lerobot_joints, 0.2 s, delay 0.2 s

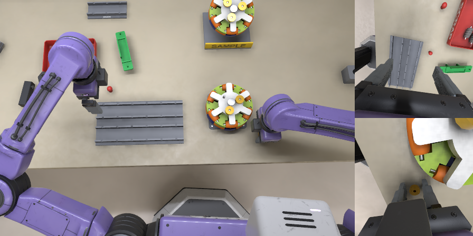R joints 107 45 75 125 -52 -97 12, 386 -114 18, 0 0 -100, 100 9 0, 38. L joints 115 74 90 107 -19 -144 6, 438 362 177, 0 0 -100, 100 8 0, 94. Torso joints 581. Base. Camera 142 132 963, 29 1 -96, 5 -100 0
{"right_j1.pos": 107.2, "right_j2.pos": 45.2, "right_j3.pos": 74.9, "right_j4.pos": 125.2, "right_j5.pos": -52.1, "right_j6.pos": -97.1, "right_j7.pos": 12.0, "right_grip.pos": 41, "left_j1.pos": 114.6, "left_j2.pos": 74.2, "left_j3.pos": 90.2, "left_j4.pos": 106.8, "left_j5.pos": -19.1, "left_j6.pos": -143.8, "left_j7.pos": 6.4, "left_grip.pos": 100, "t1.pos": 580.8, "forward.pos": 0.0, "left.pos": 0.0, "turn_left.pos": 0.0}

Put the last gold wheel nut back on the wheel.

{"right_j1.pos": 107.1, "right_j2.pos": 45.2, "right_j3.pos": 74.8, "right_j4.pos": 125.3, "right_j5.pos": -52.5, "right_j6.pos": -96.9, "right_j7.pos": 12.0, "right_grip.pos": 16, "left_j1.pos": 114.6, "left_j2.pos": 74.2, "left_j3.pos": 90.2, "left_j4.pos": 106.8, "left_j5.pos": -19.1, "left_j6.pos": -143.8, "left_j7.pos": 6.4, "left_grip.pos": 100, "t1.pos": 580.8, "forward.pos": 0.1, "left.pos": 0.0, "turn_left.pos": 0.0}
